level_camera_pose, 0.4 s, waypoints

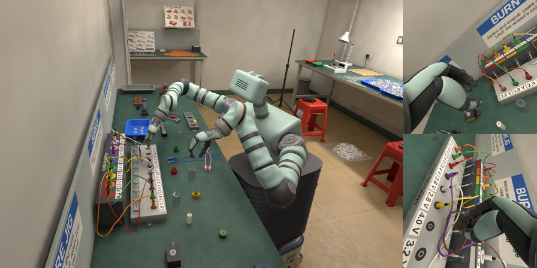R -218 611 1119, -40 91 6, -27 -6 -96, 5, tips 13 30 104, 20 49 105, 6 46 105. L 8 489 816, -28 96 -1, 85 25 46, 21, tips 13 -22 105, 20 -56 106, 5 -56 106. Base. Camera 747, 2 45 89, 100 -5 0
R446653530460591506473494404005t500500500i500500500m500500500 L502622454472596499585525546021t500500500i500500500m500500500 B500500500

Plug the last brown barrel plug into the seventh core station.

R445665530459591506474495404000t501508497i500497499m500496498 L508626441496600500591503542022t499501500i500499500
